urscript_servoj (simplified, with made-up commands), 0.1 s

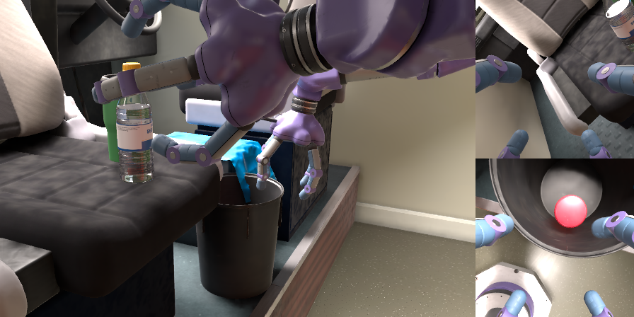R joints 6 0 73 29 -83 149, 547 -233 306, 17 9 -98, -57 -80 -17, 126, tips 0 -76 179, 70 0 179, 0 70 179, -68 0 179. L joints -26 49 112 20 -8 118, 587 388 630, 93 -23 -29, -25 -97 -2, 109, tips 0 65 179, 65 0 179, 0 -64 179, -65 0 179. Camera 340 872 713, 27 -91 -30, -96 -29 1
right: servoj([0.1133, -0.0046, 1.2818, 0.5022, -1.4481, 2.5943])
right: rq_move(91)
right: set_thumb([0.000, -0.076, 0.179])
right: set_index([0.070, 0.000, 0.179])
right: set_middle([0.000, 0.070, 0.179])
right: set_ring([-0.068, 0.000, 0.179])
left: servoj([-0.4557, 0.8600, 1.9624, 0.3427, -0.1427, 2.0549])
left: rq_move(112)
left: set_thumb([0.000, 0.065, 0.179])
left: set_index([0.065, 0.000, 0.179])
left: set_middle([0.000, -0.064, 0.179])
left: set_ring([-0.065, 0.000, 0.179])

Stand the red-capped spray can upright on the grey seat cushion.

right: servoj([0.1381, -0.0151, 1.2229, 0.3988, -1.3710, 2.6855])
right: rq_move(103)
right: set_thumb([0.000, -0.071, 0.179])
right: set_index([0.066, 0.000, 0.179])
right: set_middle([0.000, 0.066, 0.179])
right: set_ring([-0.066, 0.000, 0.179])
left: servoj([-0.4552, 0.8594, 1.9622, 0.3452, -0.1431, 2.0521])
left: set_index([0.064, 0.000, 0.179])
left: set_ring([-0.065, -0.001, 0.179])
